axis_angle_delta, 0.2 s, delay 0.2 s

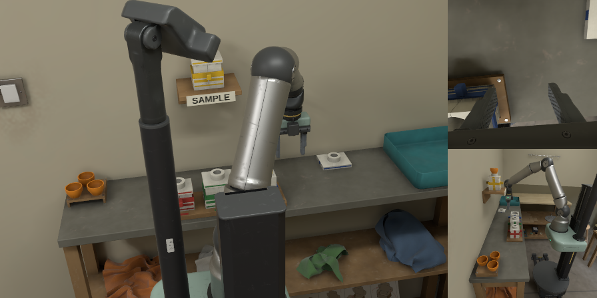R 495 -232 115, 0 0 -100, -1 -100 0, 66. Base. Camera -904 127 936, 87 -10 -49, -14 -99 -6

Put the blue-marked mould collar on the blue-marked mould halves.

position: 4.5 -10.1 -2.2; rotation: -0.04 -0.04 -1.00 0.4
base: 0.0 0.0 0.0
